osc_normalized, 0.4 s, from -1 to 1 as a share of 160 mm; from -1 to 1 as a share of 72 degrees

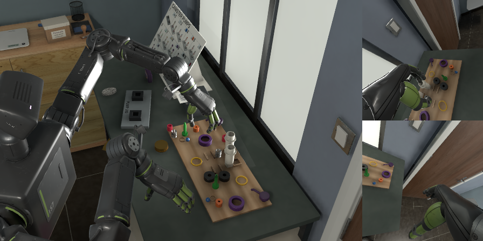R 427 -1 281, 0 0 -100, 100 0 0, 96, tips 15 -12 123, 21 106 124, 4 106 125, -13 107 122, -28 104 102. L 477 360 240, -1 0 -100, -97 24 1, 48, tips 15 -15 124, 24 -78 125, 6 -78 125, -10 -40 66, -22 -39 60. Base. Camera 565 -705 1183, -11 75 -65, 99 15 0

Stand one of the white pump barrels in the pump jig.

[0.000, 0.000, 0.000, 0.000, 0.000, 0.000, -1.00, 0.000, 0.000, 0.000, 0.000, 0.000, 0.000, 0.000, 0.000, 0.000, 0.000, 0.000, 0.000, 0.000, 0.000, 0.000, 0.396, 0.175, -0.331, 0.001, 0.000, -0.122, 0.13, 0.000, -0.014, 0.000, 0.000, 0.004, -0.001, 0.003, 0.012, 0.000, -0.002, 0.000, -0.001, 0.000, 0.000, -0.007, 0.000, 0.000, 0.000]
